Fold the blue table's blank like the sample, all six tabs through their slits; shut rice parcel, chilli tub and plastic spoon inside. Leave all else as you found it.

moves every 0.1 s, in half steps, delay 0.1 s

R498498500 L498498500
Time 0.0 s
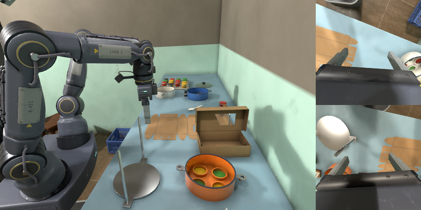C522 R487576409500600500491500600110e429504357 L483578510500600500491500600110e407506496

B500503499
B502512495
R498500500 B504523490
B506535486
B507546482
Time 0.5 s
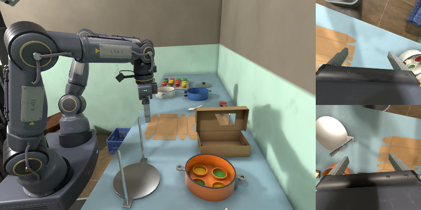C522 R487576413500600500493500600110e429504361 L486577514500600500493500600110e409506500

L498500502 B508554478
B510561475
B511565473
B511566473
B511566472
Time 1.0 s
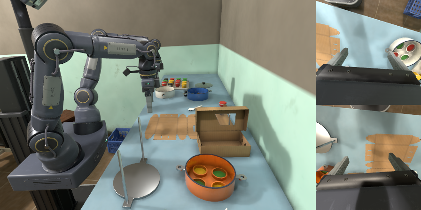C522 R489576435500600500501500600110e427504386 L497578535500600500502500600110e418506526

B511566473
B510560476
B508553478
B507545481
B505535486
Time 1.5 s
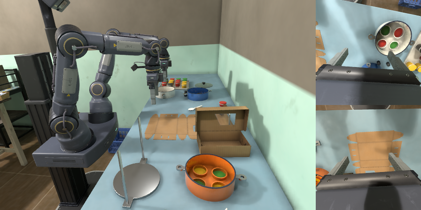C522 R494576456500600500510500599110e427504414 L510578555500600500511500599110e432506554

B504524491
B502512495
hold
hold
hold
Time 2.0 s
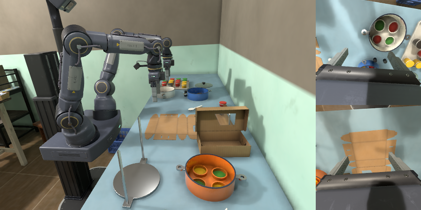C522 R495576461500600500513500599110e428504423 L514578560500600500513500599110e437506564

hold
hold
hold
hold
R494504491500514500494 L491500476503512496495
R490512480500528500481 L482500447506528491484
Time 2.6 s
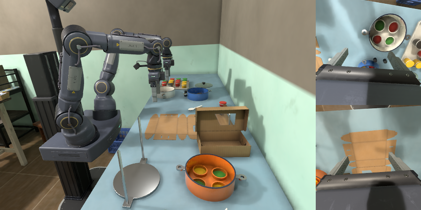C522 R495576462500600500513500599110e428504423 L514578560500600500513500599110e437506563

R484520466498544498500 L470500414509544487500
R482526460498556498468 L464502395511556484473
R480530455498564498500 L459504381514564482500
R480530455500566500482 L459504380514564482486
R480530455500566500500 L459504380514564482500
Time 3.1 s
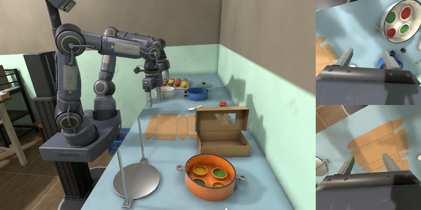C522 R492582454501600499551501586078e423503421 L507579539513599506550488586083e428503562

R478530455498566500487 L461504380514564482489
R478528455498564498500 L461504382512562482500
R480528457498564498487 L460504384512562482489
R480528455498566498500 L459504381514564482500
R480528455498564500491 L461504382514562482492
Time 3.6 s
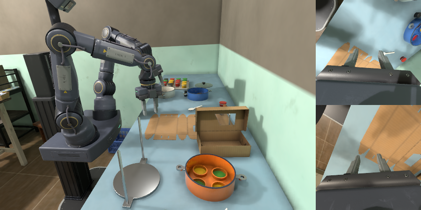C522 R487590442500600498590501543040e418502419 L497580508532594505585469543050e427501559

R484526460498558500500 L466504395511556484500
R484522468498548500494 L471504412509548487496
R487518475498540498500 L474502427506540489500
R490512480500530498500 L479500445506530493500
R494506489500518500500 L488500469503518496500
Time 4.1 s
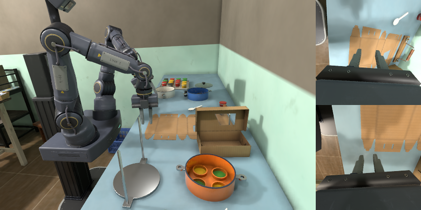C522 R483596432500600497600500495025e416501418 L489581482545589496589455496038e432501551

R496502497 L496500489500506498500
hold
hold
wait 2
L498498502
R498496502
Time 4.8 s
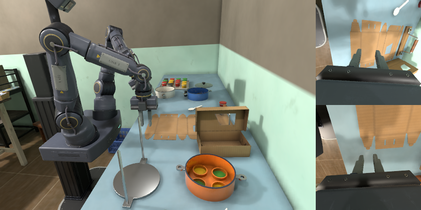C522 R483597431499600497599500487025e416501417 L488581478547588494588453489038e434501549

L498498502
hold
hold
R498504500 L498504502
R498518500e500518500 L498516502e502518500
R498532500e500536500 L498532500e502536500
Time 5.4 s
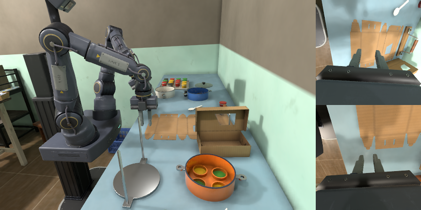C522 R482597431500600497599500487025e415501417 L487581478547588494588453489038e433501550

R498538502e498544500 L498538500e500544502
R500530502e498534500 L498530500e500534502
Re500518500 L498514502e500518502
R498502500 Le500504500
hold
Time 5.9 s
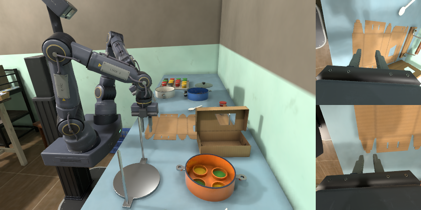C522 R482605431499600497599500487025e415509417 L487589478547588494588453489038e434509550

hold
hold
R496512497500502500500
R495526493
R497536493
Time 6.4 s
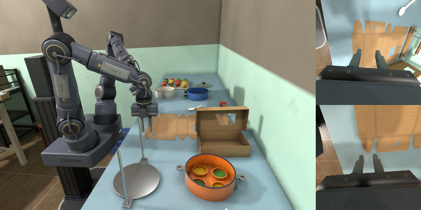C522 R482606431499600497599500487025e416509417 L487589478547588494588453489038e434509550

R498540498
R498534500
R498526500
R498514500
R498504502
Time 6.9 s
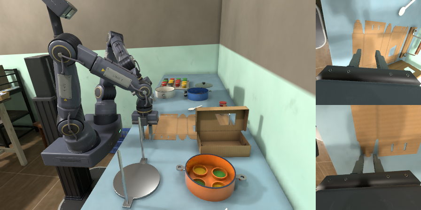C522 R482615430499600497599500486025e420510418 L487589478547588494588453489038e434509550

R498504502498500500488
hold
hold
hold
hold
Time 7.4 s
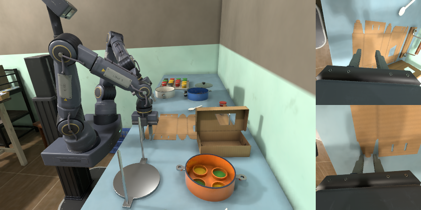C522 R482615430499600496599500486022e420510418 L487589478547588494588453489038e434509550

hold
R500502500500500500500
R500500500500500502497
R500494500501500504500
R498484502502500511500
R500472502503500517500
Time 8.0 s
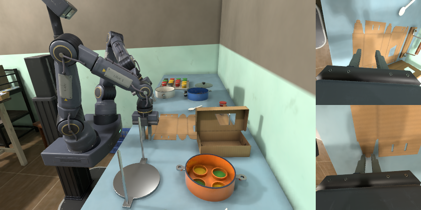C522 R482614430498600496599502486015e421510418 L487589478547588494588453489038e434509550

R502460500502500523500
R506452499503502527500
R508450500504500529500
R510452500504500529500
R510456500505500527500
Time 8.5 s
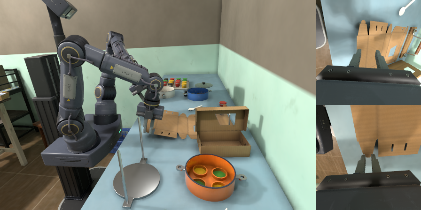C522 R483604429477597499596522486015e427512420 L487589478547588494588453489038e434509550

R508468500504500521500
R504480499501500515500
R502488500500500508500
hold
hold
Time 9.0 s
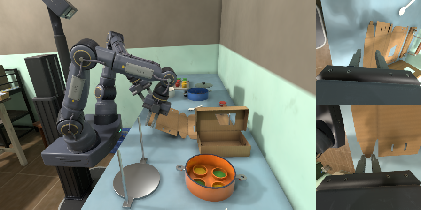C522 R486597429461592502591539487015e435516422 L487589478547588494588453489038e433509550

hold
hold
L505510497
L512524492500502500500
L520540492
L524548493500502500489
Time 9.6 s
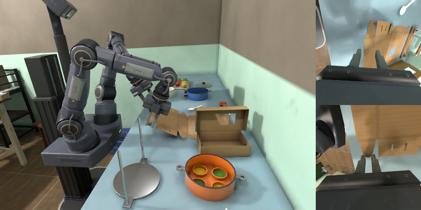C522 R486597429461592502591539487015e435516422 L489591477547588494588453488038e435510548

L522544494500502500500
L515530497500502500462
L506514499
hold
hold
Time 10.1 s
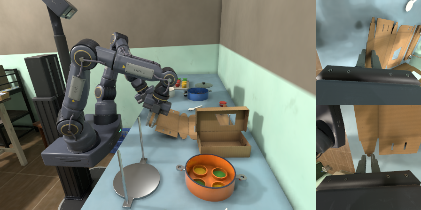C522 R486597429461592502591539487012e435516422 L494601476546588493587453487007e441511544

hold
hold
hold
R498498500500500500514 L500498502
hold
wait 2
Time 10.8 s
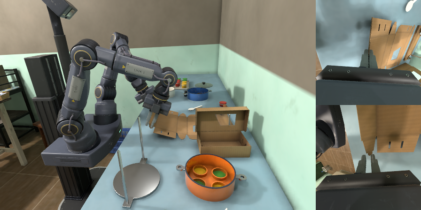C522 R486597429461592502591539487012e435516422 L494601476546588493587453487001e441511544

hold
hold
R500496500500498498500
R502484492505494497500
R503472486510484492500 L496500501
R499478494525456478500 L489500506501498506500
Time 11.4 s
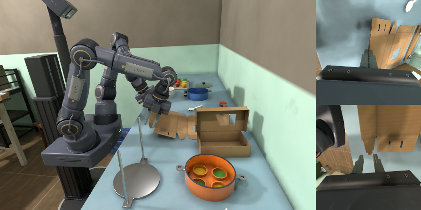C522 R486596429462592502592538489026e435516422 L494601476546588493587453487001e441511544

R496494511538428465500 L479502512501498515500
R493506525545414458500 L469506520503500525500
R492512529547412458500 L460508525505500534500
R493518527547412458500 L456508526505498536500
R495524524545414458500 L456508526505500536500
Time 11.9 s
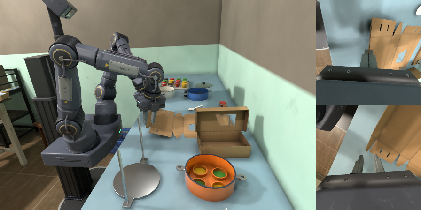C522 R485595431484597517585505552026e421512413 L488602480532595496594468487001e442512547

R496528520542422462500 L458508524505500534500
R495528513535432468500 L465508522504500529500
R496524509528444473500 L472506517503500523500
R496520509523456478500 L477504514502498519500
R497510505515476489500 L486502507
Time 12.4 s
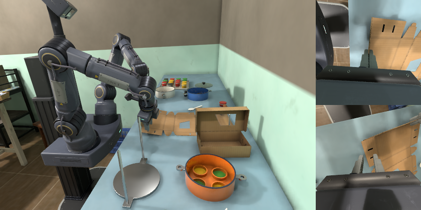C522 R484602436494590544531460586026e418514406 L479604485505600499599495486001e444513550

R498504502505492497500 L495500505501500504500
hold
hold
R499506506 L498494500
R498516512500498502500 L498488500
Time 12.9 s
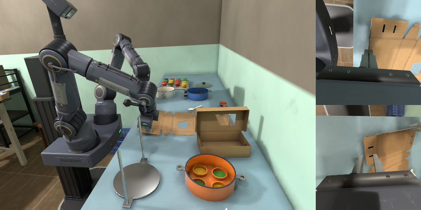C522 R484603436493587548520453586026e419515405 L477604486500600500599500486001e444513550

R497526516499498504500
R498532520499498504500
R496530518
R497522516
R498506512
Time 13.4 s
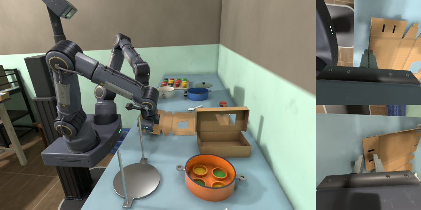C522 R484610440490587548519454587026e424516405 L477603486500600500599500486001e444513550

R500494510 L498500502
R504482509498500491500 L498510502
R508476512493500482500 L498520502
R508472522490500478500 L498526500
R508474532490500480500 L498524500
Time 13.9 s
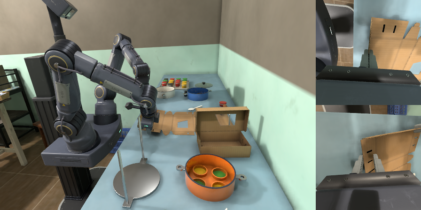C522 R485608443497589545516456588027e420514407 L477606486500600500599500487001e445514549

R506476540489500485500 L498518500
R505482548489500492500 L500510500
R506490550490500498500 L500504502
R507502548492500500500 L498502502
R505512544494500501500
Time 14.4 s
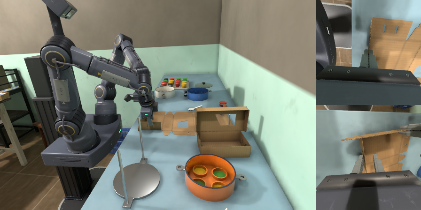C522 R487604453505593537512462592026e418512410 L477609486500600500599500487001e447514549

R502520539494500501500
R502524529
R500526522496500499500
R500522512498500500500
R498516508
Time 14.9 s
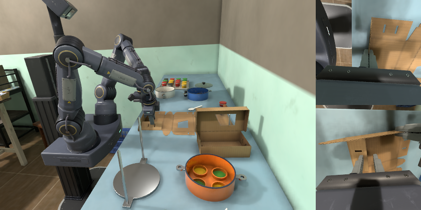C522 R488609462505595532513467594026e425513414 L477609486500600500599500487001e446514549

R500508502
R500500500
R499484496
R494466489498502500500
R481450472491514502500
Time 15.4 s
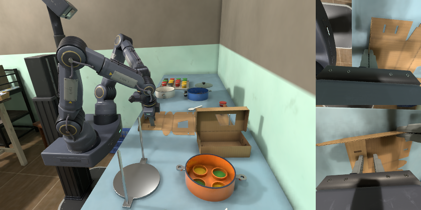C522 R488609462504595532513468594026e424513414 L477609486500600500599500487001e446514549

R468444455484532507497
R465458452483558513500
R466478456487580516500
R469494459489592516500
R469498461489596514500
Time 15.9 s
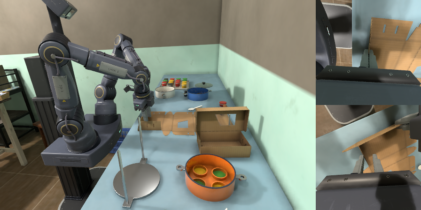C522 R482600453506598520550480584023e412509414 L477609486500600500599500487001e446514549

R471498463489594514500
R471496463489594514497
R474498468489584512500
R477498473492572511500
R482498478492558509500
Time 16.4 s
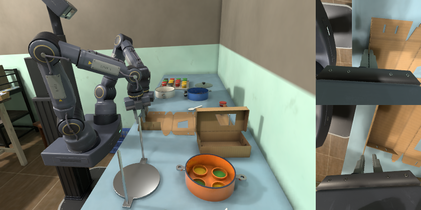C522 R474599443504600505598495520020e406508414 L477609486500600500599500487001e446514549

R486498481494546507500
R492500490497526504500
R496500497500510502500
hold
hold
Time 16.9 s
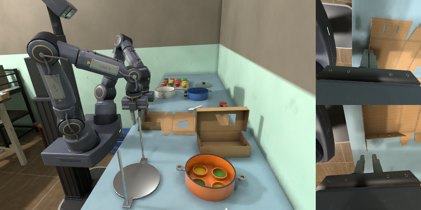C522 R472599439500600500599500487020e405508414 L477609486500600500599500487001e446514549

R496508501
R494522501498500498497
R492538500
R492544500
R496540501
